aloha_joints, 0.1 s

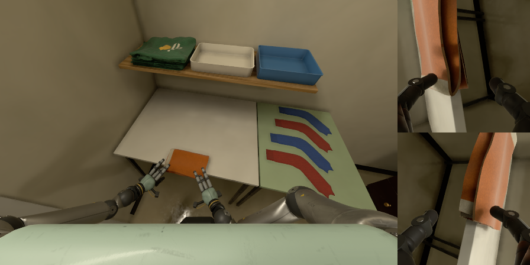R joints 30 23 -127 85 70 -35 47, 380 -16 747, 81 38 -45, 41 19 89, 70, tips 0 -44 145, 23 103 129, 0 43 147, -23 103 129. L joints 12 55 -80 88 25 10 45, 431 210 746, 67 -58 -47, -35 31 -88, 69, tips 0 44 145, 23 -100 131, 0 -43 146, -23 -102 129. Torso joints 836. Base. Head 0 53. Camera 127 1 1555, 61 0 -80, 0 -100 0
[0.210, 0.963, -1.404, 1.535, 0.432, 0.170, 0.791, 0.55, 0.000, 0.044, 0.145, 0.023, -0.100, 0.131, 0.000, -0.043, 0.146, -0.023, -0.102, 0.129, 0.520, 0.395, -2.224, 1.487, 1.229, -0.603, 0.829, 0.55, 0.000, -0.044, 0.145, 0.023, 0.103, 0.129, 0.000, 0.043, 0.147, -0.023, 0.103, 0.129, 0.836, 0.000, 0.000, 0.000, 0.000, 0.918]

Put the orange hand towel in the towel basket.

[0.232, 0.943, -1.400, 1.525, 0.410, 0.155, 0.794, 0.57, 0.000, 0.045, 0.145, 0.023, -0.103, 0.128, 0.000, -0.044, 0.146, -0.023, -0.102, 0.129, 0.516, 0.405, -2.172, 1.479, 1.173, -0.585, 0.839, 0.57, 0.000, -0.046, 0.145, 0.023, 0.103, 0.129, 0.000, 0.043, 0.147, -0.023, 0.103, 0.129, 0.836, 0.000, 0.000, 0.000, -0.003, 0.918]
